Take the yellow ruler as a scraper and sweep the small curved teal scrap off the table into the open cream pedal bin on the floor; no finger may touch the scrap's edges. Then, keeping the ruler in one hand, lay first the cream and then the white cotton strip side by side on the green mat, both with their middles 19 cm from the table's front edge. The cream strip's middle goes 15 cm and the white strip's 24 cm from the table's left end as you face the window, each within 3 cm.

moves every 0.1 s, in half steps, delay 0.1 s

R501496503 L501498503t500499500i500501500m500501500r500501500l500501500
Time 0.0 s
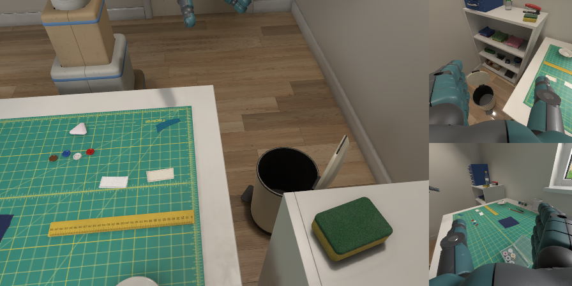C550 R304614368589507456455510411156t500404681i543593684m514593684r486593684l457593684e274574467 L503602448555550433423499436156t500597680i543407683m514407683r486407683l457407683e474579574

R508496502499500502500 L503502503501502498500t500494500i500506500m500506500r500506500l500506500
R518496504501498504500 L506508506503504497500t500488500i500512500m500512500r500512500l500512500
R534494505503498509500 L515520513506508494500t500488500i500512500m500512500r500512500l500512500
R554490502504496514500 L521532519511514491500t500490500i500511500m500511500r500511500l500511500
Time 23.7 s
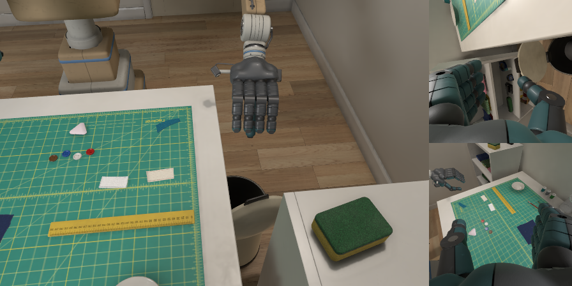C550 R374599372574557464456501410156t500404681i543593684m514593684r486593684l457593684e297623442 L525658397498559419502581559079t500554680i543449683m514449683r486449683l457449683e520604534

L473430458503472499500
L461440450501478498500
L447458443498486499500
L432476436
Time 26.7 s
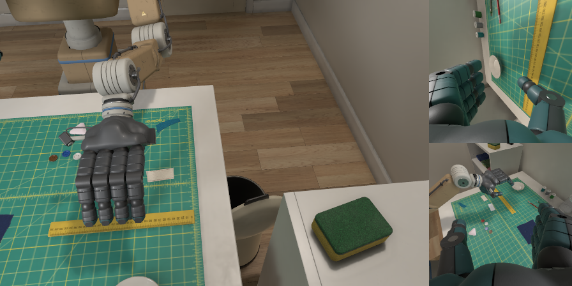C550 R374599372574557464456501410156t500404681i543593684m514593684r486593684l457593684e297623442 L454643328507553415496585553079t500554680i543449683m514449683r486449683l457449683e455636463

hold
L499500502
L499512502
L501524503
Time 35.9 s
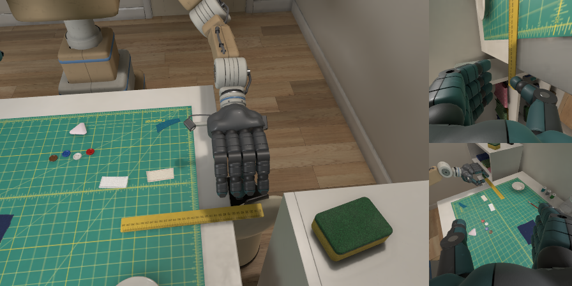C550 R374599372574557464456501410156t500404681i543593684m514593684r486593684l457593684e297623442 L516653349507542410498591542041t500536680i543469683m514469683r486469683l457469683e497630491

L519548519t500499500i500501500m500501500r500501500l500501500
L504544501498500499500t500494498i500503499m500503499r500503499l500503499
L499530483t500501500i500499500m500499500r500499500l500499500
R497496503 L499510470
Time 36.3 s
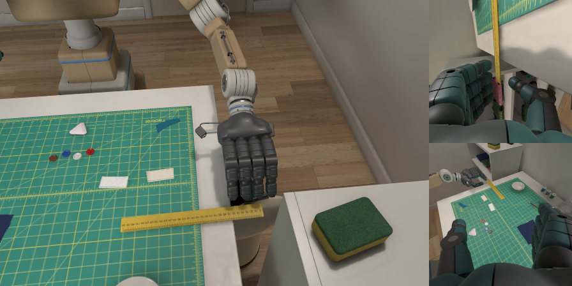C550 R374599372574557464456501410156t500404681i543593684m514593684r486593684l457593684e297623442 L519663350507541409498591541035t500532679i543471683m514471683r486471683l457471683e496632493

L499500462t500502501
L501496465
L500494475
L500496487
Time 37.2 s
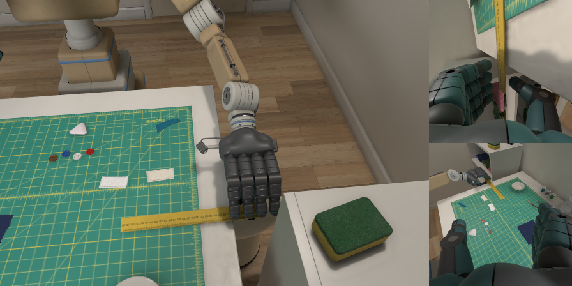C550 R374599372574557464456501410156t500404681i543593684m514593684r486593684l457593684e297623442 L520664340507541409498591541037t500533680i543470683m514470683r486470683l457470683e492629481

hold
L496494505
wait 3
Lt500496500i500504500m500504500r500504500l500504500
hold
Lt500496500
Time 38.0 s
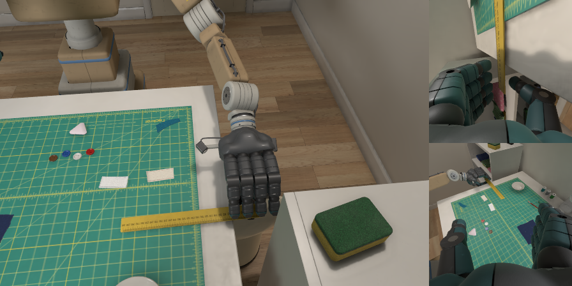C550 R374599372574557464456501410156t500404681i543593684m514593684r486593684l457593684e297623442 L520664341507541409498591541036t500533680i543471683m514471683r486471683l457471683e492630482

Lt500496500i500504500m500504500r500504500l500504500
Lt500496501
Lt500496501i500504501m500504501r500504501l500504501
Lt500495500i500504500m500504500r500504500l500504500
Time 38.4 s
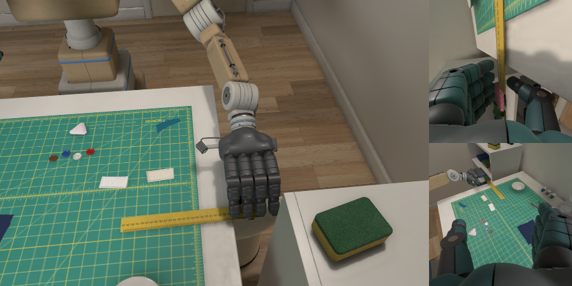C550 R374599372574557464456501410156t500404681i543593684m514593684r486593684l457593684e297623442 L520664341507541409498591541025t500527681i543477683m514477683r486477683l457477683e492630482

Lt500494499i500504500m500504500r500504500l500504500
Lt500494500i500505500m500505500r500505500l500505500
Lt500495500
Lt500495500i500504500m500504500r500504500l500504500
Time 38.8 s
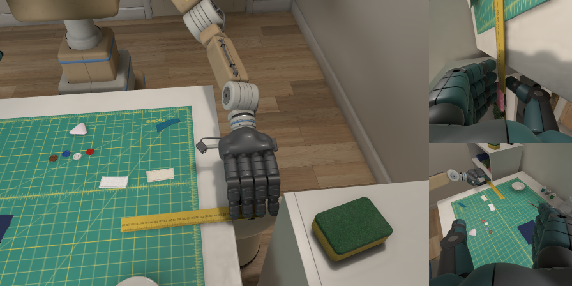C550 R374599372574557464456501410156t500404681i543593684m514593684r486593684l457593684e297623442 L520664341507541409498591541015t500523680i543481683m514481683r486481683l457481683e492630482

Lt500495500i500505500m500505500r500505500l500505500
Lt500495500i500505500m500505500r500505500l500505500
Lt500495500i500505500m500505500r500505500l500505500
Lt500495500i500505500m500505500r500505500l500505500
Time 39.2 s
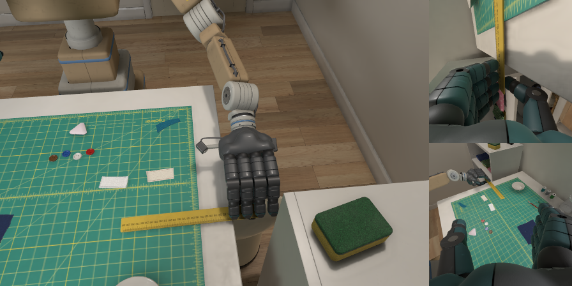C550 R374599372574557464456501410156t500404681i543593684m514593684r486593684l457593684e297623442 L520664341507541409498591541004t500517680i543487683m514487683r486487683l457487683e492630482

Lt500500499i500499500m500505500r500505500l500505500
Lt500497499i500501500m500501500r500501500l500501500
Lt500489495i500504498m500504498r500504498l500504498
Lt500481492i500507497m500507497r500507497l500507497
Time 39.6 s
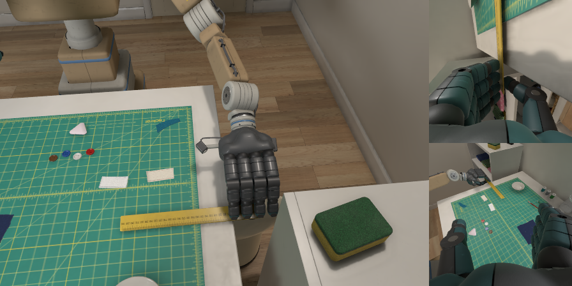C550 R374599372574557464456501410156t500404681i543593684m514593684r486593684l457593684e297623442 L520664341507541409497591541001t500516680i543489684m514489684r486489684l457489684e492630482

Lt500478490i500509496m500509496r500509496l500509496
L497494503t500481491
L498488508i500510496m500510496r500510496
L496474513
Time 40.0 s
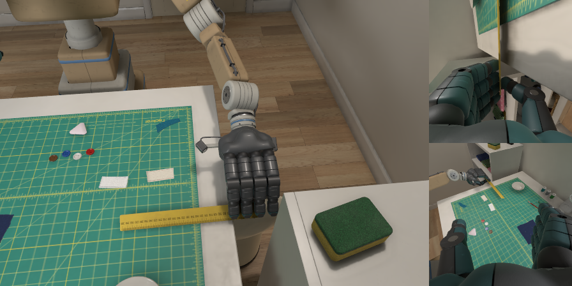C550 R374599372574557464456501410156t500404681i543593684m514593684r486593684l457593684e297623442 L520662341507541409496591541000t500512679i543489683m514489683r486489683l457489683e492629482

L493456521
L487444536503500499500
L477446558504500499500
L470452574506500500500
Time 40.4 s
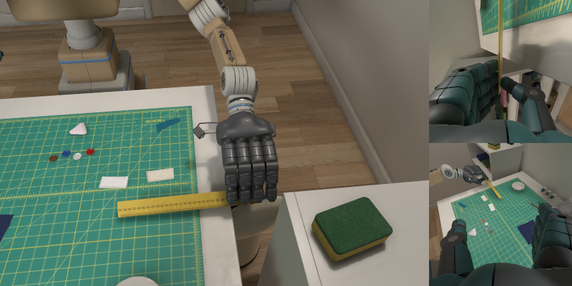C550 R374599372574557464456501410156t500404681i543593684m514593684r486593684l457593684e297623442 L517653349508543410497590543000t500512679i543489683m514489683r486489683l457490683e498630491

L468458582508502501500
L471466573506502500500
L480476550504502501500
L487486527
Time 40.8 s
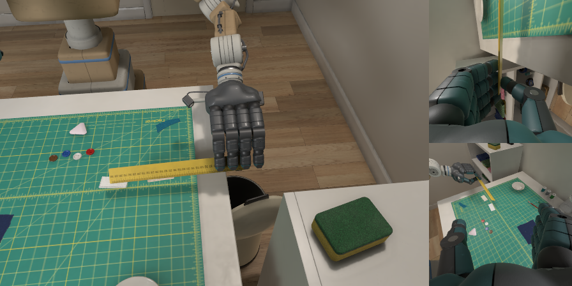C550 R374599372574557464456501410156t500404681i543593684m514593684r486593684l457593684e297623442 L512647363508547412497588547000t500512679i543489683m514489683r486489683l457490683e503628503

L492492512
L497494503
Lt500484493
hold
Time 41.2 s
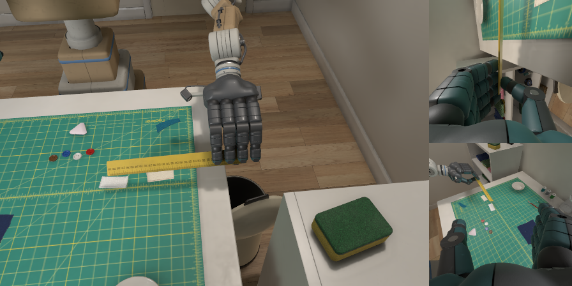C550 R374599372574557464456501410156t500404681i543593684m514593684r486593684l457593684e297623442 L511646365507547412497588547000t500512679i543489683m514489683r486489683l457490683e505627506

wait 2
R497498501
hold
Re509496505 Le488500490
Re510494507 L499498504e484496491
R497498503e512492510 Le484494491
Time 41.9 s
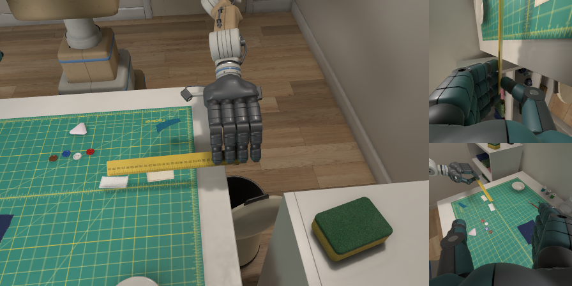C550 R374599372574557464456501410156t500404681i543593684m514593684r486593684l457593684e297623443 L511646365507547412497588547000t500512679i543490683m514490683r486489683l457490683e505627506

Re511494512 Le482494490
Re513490512 L497496501e480492490
Re513488512 Le478490489
Re514486515 Le478486491
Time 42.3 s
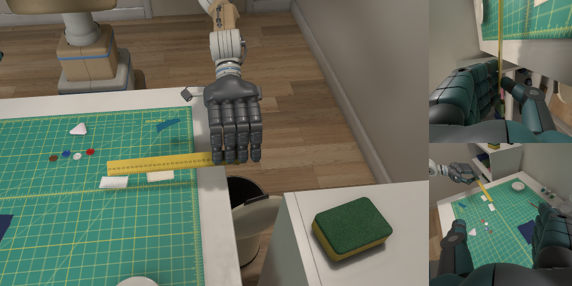C550 R374599372574557464456501410156t500404681i543593684m514593684r486593684l457593684e298621446 L511646365507547412497588547000t500512679i543490683m514490683r486489683l457490683e502624506

Re514484517 Lt500485493i500510495m500510495r500510495e478484491
Re515482519 Le476482490
Re515482519 Le476478488
R497498501e515480519 Le476476488
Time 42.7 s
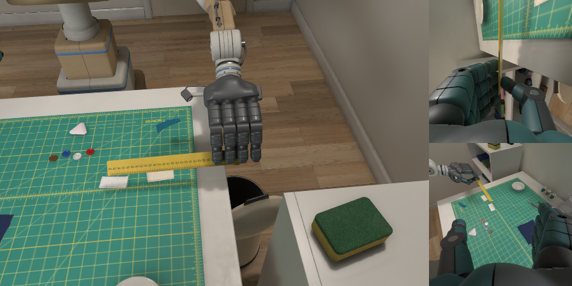C550 R374599372574557464456501410156t500404681i543593684m514593684r486593684l457593684e301617452 L511646365507547412497588547000t500512679i543490683m514490683r486490683l457490683e497619507

Re515478519 Le476476488
Re515476519 Le477474486
Re515476519 Le479472487
Re515474519 Le479470487
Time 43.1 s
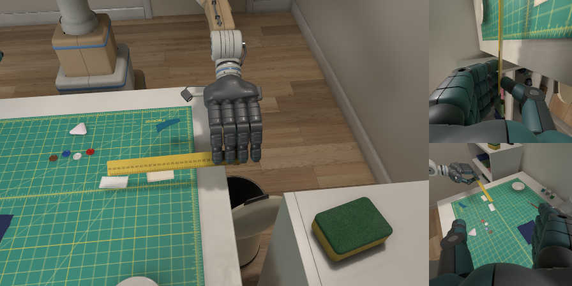C550 R374599372574557464456501410156t500404681i543593684m514593684r486593684l457593684e303612457 L511646365507547412497588547000t500512679i543490683m514490683r486490683l457490683e493613506

Re515474519 Le480470485
Re514474517 Le480470483
R497496501e514472515 Le482468484
Re514472515 Le483468482
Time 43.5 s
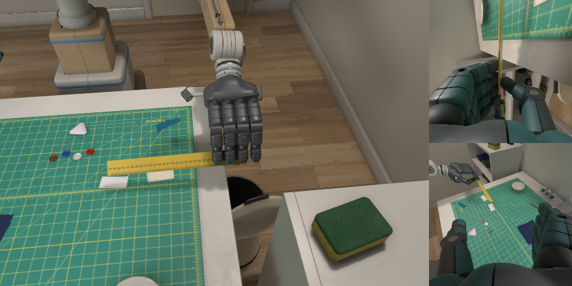C550 R374599372574557465456501410156t500404681i543593684m514593684r486593684l457593684e304608461 L511646365507547412497588547000t500512679i543490683m514490683r486490683l457490683e490608505

Re512472514 Le483466482
Re512470514 L499494504e483466482
Re512470514 Lt500486494i500510495m500510495e483464480
Re513468512 Le484464478
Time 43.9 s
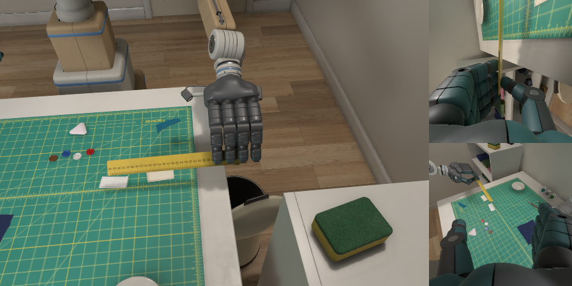C550 R374599372574557464456501410156t500404681i543593684m514593684r486593684l457593684e306601466 L511646365507547412497588547000t500512679i543490683m514490683r486490683l457490683e486599503

R497496503e511468512 Le483462476
Re511468512 L497494501e484462476
Re510472507 Le486468477
Re509478505 Le490474480
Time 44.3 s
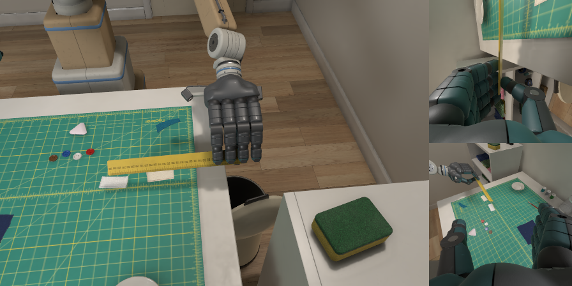C550 R374599372574557465456501410156t500404681i543593684m514593684r486593684l457593684e308595470 L512646365507547412497588547000t500512679i543490683m514490683r486490683l457490683e484591500

Re506480500 Le491478481
Re506482500 L497492503e493480481
Le495484484
hold
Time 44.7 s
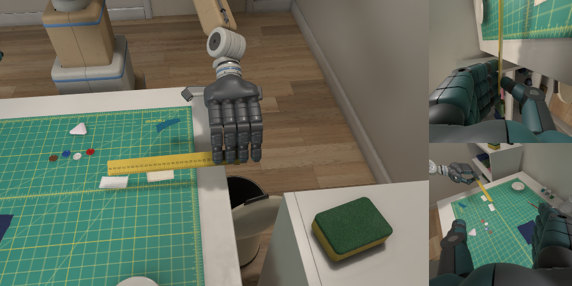C550 R374599372574557464456501410156t500404681i543593684m514593684r486593684l457593684e309591471 L511646365507547412497588547000t500512679i543490683m514490683r486490683l457490683e482587499

hold
hold
L497492501
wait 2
L497488510501500503500
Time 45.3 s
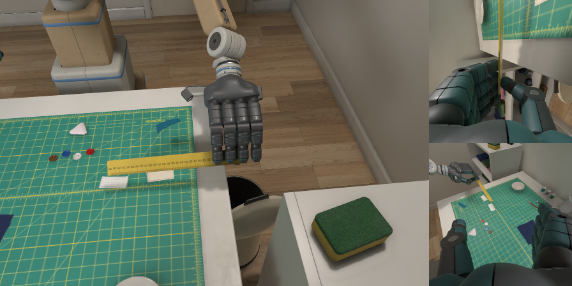C550 R374599372574557464456501410156t500404681i543593684m514593684r486593684l457593684e309591471 L511646365507547412497588547000t500512679i543490683m514490683r486490683l457490683e482587499

L498482518504500508500
L500474534508498513500
L498468547511496518500
L495464557516494524500
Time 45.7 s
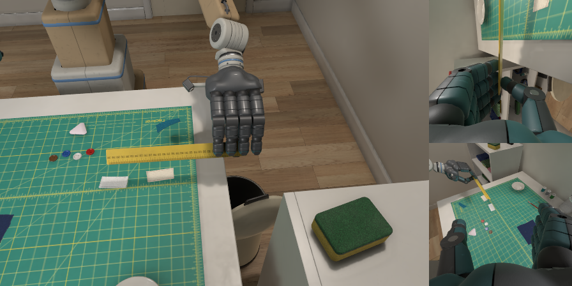C550 R374599372574557465456501410156t500404681i543593684m514593684r486593684l457593684e309591471 L512643370505552414490585551000t500512679i543490683m514490683r486490683l457490683e485587503

L491466562519492525500
R497496501 L486470563520490523500
L481476561522486522500
L476482555523484520500t500487495i500511495m500511495r500511495
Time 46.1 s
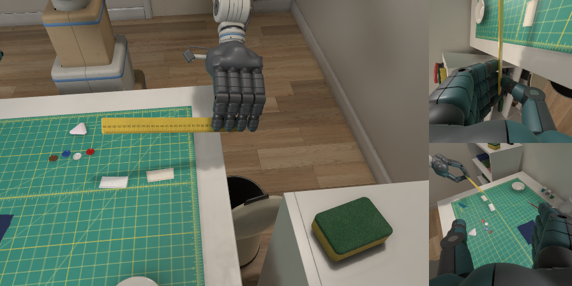C550 R374599372574557465456501410156t500404681i543593684m514593684r486593684l457593684e308591471 L509637385501565424469572562000t500512679i543490683m514490683r486490683l457490683e493584517

L474486548524482518500
L471488545522480517500
L469490545522478517500
L465492544522476515500
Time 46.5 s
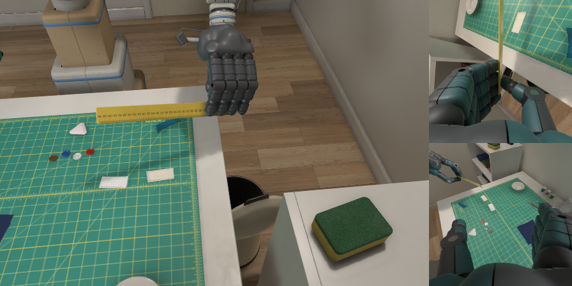C550 R374599372574557465456501410156t500404681i543593684m514593684r486593684l457593684e308591471 L504635394502576435453558566000t500512679i543490683m514490683r486490683l457490683e494583520

L461494542521476513500
L457496543519474512500
L454496544519472512500
L449496549519472512500
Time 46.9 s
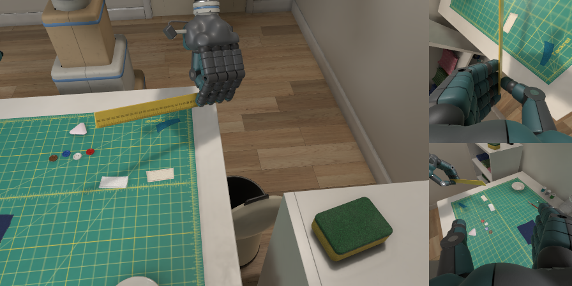C550 R374599372574557465456501410156t500404681i543593684m514593684r486593684l457593684e309591471 L495635405506586450432541561000t500512679i543490683m514490683r486490683l457490683e490587522

L445496554520474510500
L443498560518474510500
L441498565518472510500
L442502572518470510500
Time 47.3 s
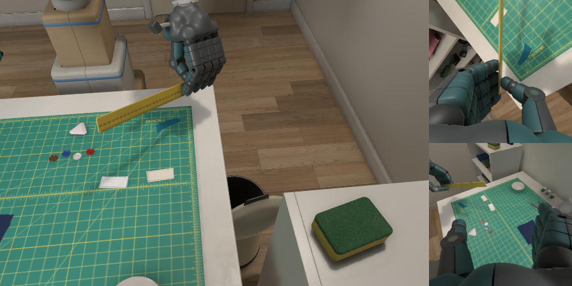C550 R374599372574557465456501410156t500404681i543593684m514593684r486593684l457593684e309591471 L484635418509592463418528550000t500512679i543490683m514490683r486490683l457490683e481592524

L443506574515470511500
L447510575515472511500
L449512576517472512500
L450516572517472514500
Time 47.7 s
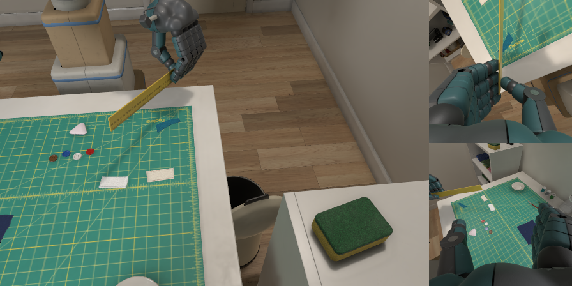C550 R374599372574557465456501410156t500404681i543593684m514593684r486593684l457593684e309591471 L473637435509597476407516532000t500512679i543490683m514490683r486490683l457490683e469597531

L452520566517472514500
L451524562517472514500
L453524556517472514500
L451522554519474514500
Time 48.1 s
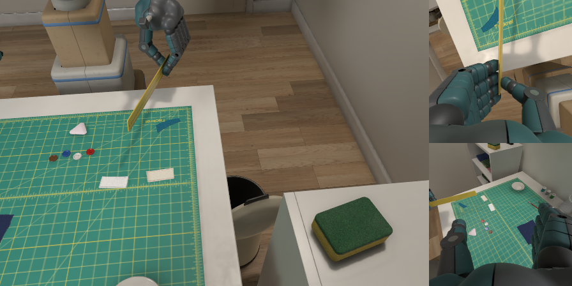C550 R374599372574557464456501410156t500404681i543593684m514593684r486593684l457593684e309591471 L463642448503599489401504512000t500512679i543490683m514490683r486490683l457490683e458600536

L450524551519474514500
L454526546517476514500
L459526537515480511500
L468526530512484510500
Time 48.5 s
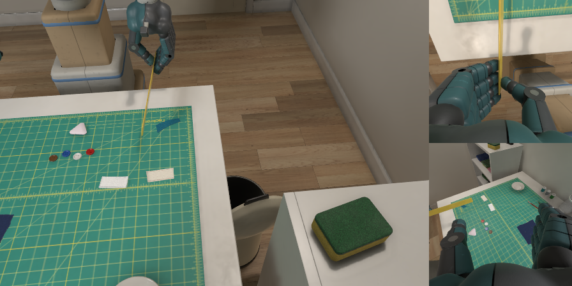C550 R374599372574557464456501410156t500404681i543593684m514593684r486593684l457593684e309591471 L454648458495600500400495495000t500512679i543490683m514490683r486490683l457490683e451601538

L479524519508490507500
L491516510
L495510503
hold
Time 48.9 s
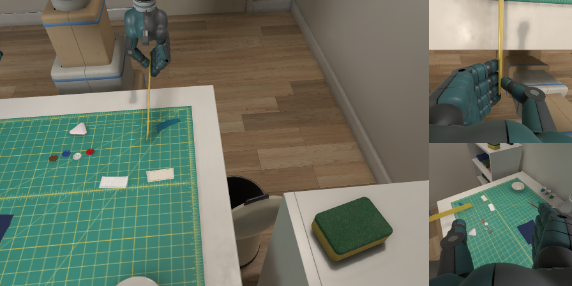C550 R374599372574557464456501410156t500404681i543593684m514593684r486593684l457593684e309591471 L450653461491599505401491488000t500512679i543490683m514490683r486490683l457490683e446601539

hold
L501498503
hold
hold
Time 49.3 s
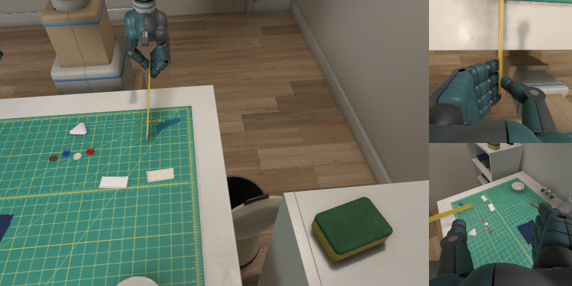C550 R374599372574557464456501410156t500404681i543593684m514593684r486593684l457593684e309591471 L450654461491599505401491489000t500512679i543490683m514490683r486490683l457490683e446601539

L499500502
L499504502
L499508502
L499508502
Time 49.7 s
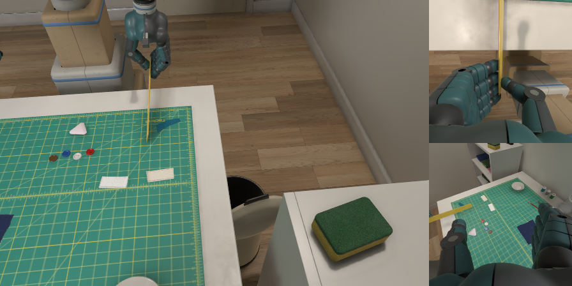C550 R374599372574557464456501410156t500404681i543593684m514593684r486593684l457593684e309591471 L450655461491599505401491489000t500512679i543490683m514490683r486490683l457490683e446601540

L499508502
L499508502
L499510502
L499510502
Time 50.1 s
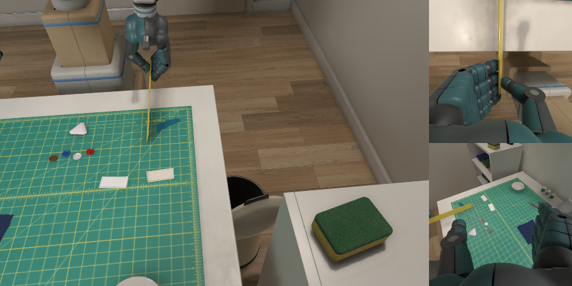C550 R374599372574557464456501410156t500404681i543593684m514593684r486593684l457593684e309591471 L450657461491599504401491489000t500512679i543490683m514490683r486490683l457490683e445601540

L499508502t500488496i500512494m500512494
L499508502502498501500
L499508502
L499508502
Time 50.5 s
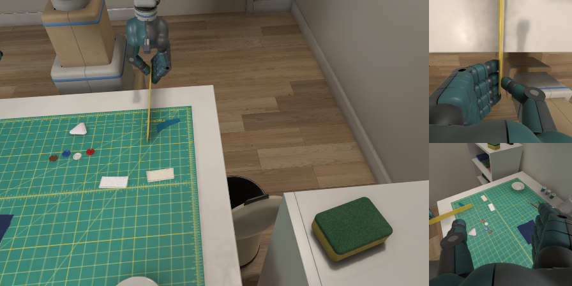C550 R374599372574557464456501410156t500404681i543593684m514593684r486593684l457593684e309591471 L450660461490599504401491488000t500513679i543490683m514490683r486490683l457490683e445601540

L499510502
L499510502
L499508502
L501496503
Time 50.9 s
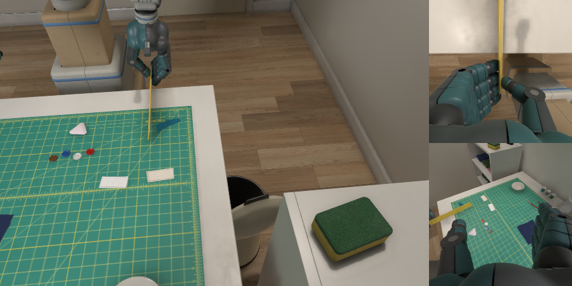C550 R374599372574557464456501410156t500404681i543593684m514593684r486593684l457593684e309591471 L450661461490599504401491488000t500513679i543490683m514490683r486490683l457491683e445601540

L501492503
hold
hold
hold
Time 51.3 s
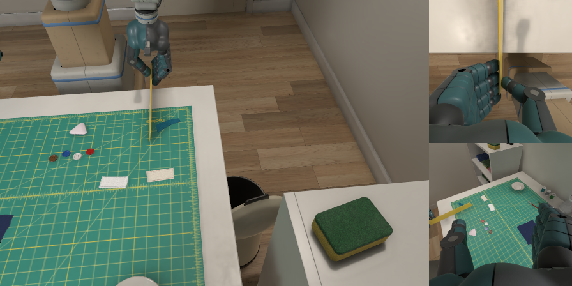C550 R374599372574557464456501410156t500404681i543593684m514593684r486593684l457593684e309591471 L450661461490599505401491488000t500513680i543491683m514491683r486490683l457491683e445601540

hold
L502492501510500501500
L508486501518500502500
L529488501513500500500
L551494506
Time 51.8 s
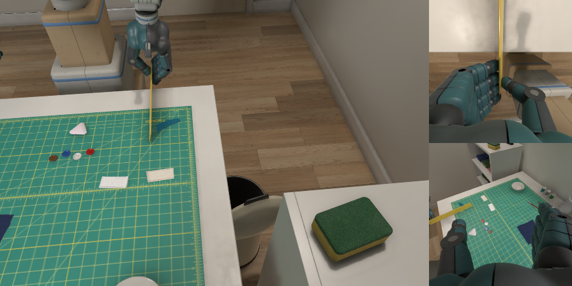C550 R374599372574557464456501410156t500404681i543593684m514593684r486593684l457593684e309591471 L451659461490599512401491487000t500513680i543491683m514491683r486490683l457491683e450601535

L577498510502500501500
L595498511
L603496512
L601498511
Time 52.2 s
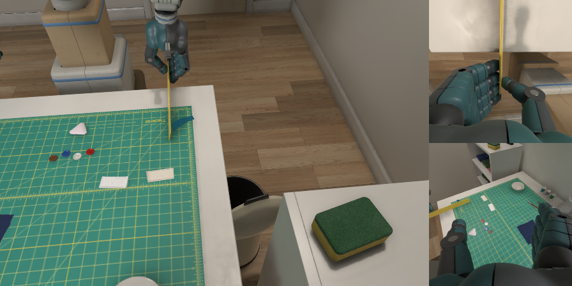C550 R374599372574557464456501410156t500404681i543593684m514593684r486593684l457593684e309591471 L466659462490599513401492488000t500513680i543491683m514491683r486491683l457491683e467597537

L602498509
L601498511
L599496511
L597496512
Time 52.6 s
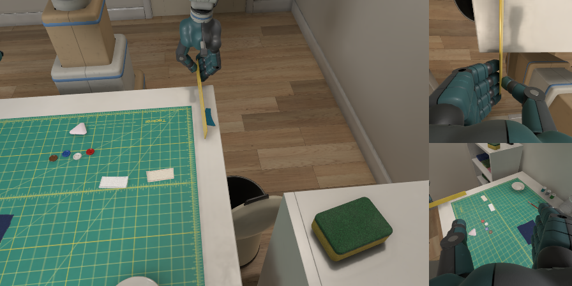C550 R374599372574557465456501410156t500404681i543593684m514593684r486593684l457593684e309591471 L492660464489599513401491487000t500513680i543491683m514491683r486491683l457491683e493583539

L579496508
L553496504
L524494503
L503494503
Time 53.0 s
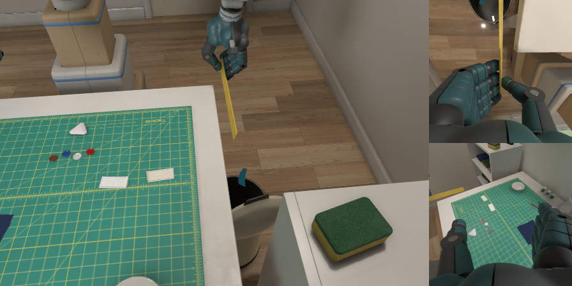C550 R374599372574558464456501410156t500404681i543593684m514593684r486593684l457593684e308591471 L508660466489599513401491487000t500513680i543491682m514491682r486491683l457491682e501577538

hold
hold
L499498502
hold
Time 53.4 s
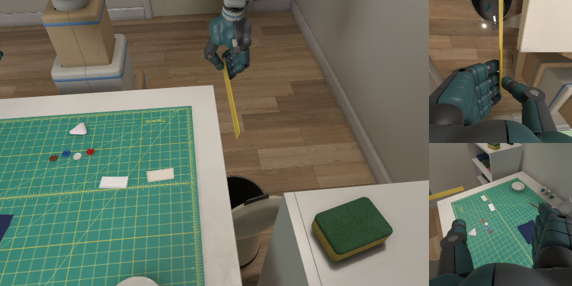C550 R374599372574557464456501410156t500404681i543593684m514593684r486593684l457593684e308591471 L508659466490599513401492487000t500513680i543491682m514491682r486491683l457491682e501577538

L499492502
L499484502
L501472498498500499500t500486494
L501460490494500498500
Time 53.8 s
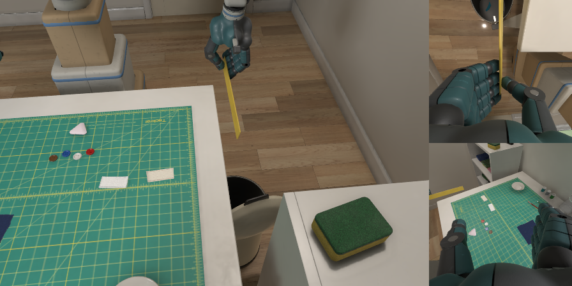C550 R374599372574557465456501410156t500404681i543593684m514593684r486593684l457593684e308591471 L508658466490599513401492487000t500513680i543491682m514491682r486491683l457491682e501576538

L501452477487498496500
L498448460479496493500
L492448445473496493500
L485448434468496496500
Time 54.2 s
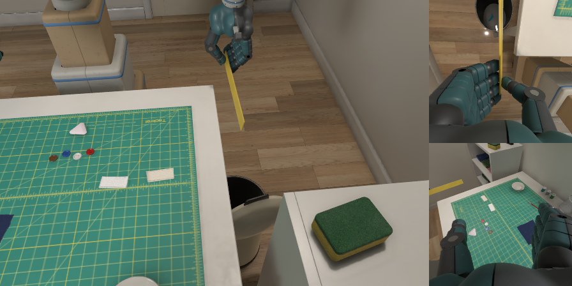C550 R374599372574557465456501410156t500404681i543593684m514593684r486593684l457593684e308591471 L509649460493600504401494486000t500513680i543491682m514491682r486491683l457491682e506570540

L477450428463498497500
L471450426463498499500
L467450425462498501500
L464450421462500501500
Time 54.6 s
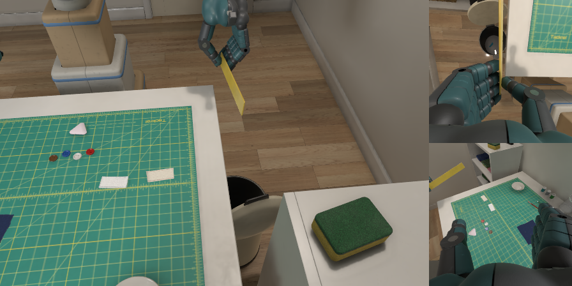C550 R374599372574557465456501410156t500404681i543593684m514593684r486593684l457593684e308591471 L504637442496597475401492486000t500513680i543491682m514491682r486491683l457491682e509566542

L462456421464502501500
L460462416464502501500
L458470413464504501500
L456476413465504497500
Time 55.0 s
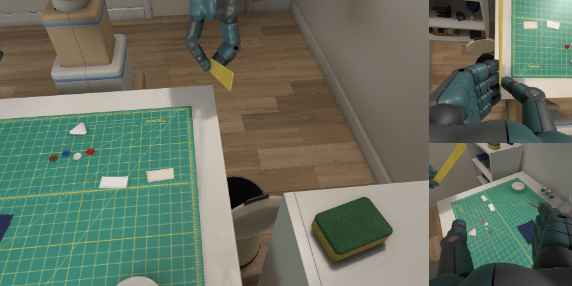C550 R374599372574557464456501410156t500404681i543593684m514593684r486593684l457593684e308591471 L497629425495588453401488489000t500513680i543491682m514491682r486491683l457491682e506570540

L454484414466504494500
L449490415469504492500
L449496415469504490500
L449500415469504490500
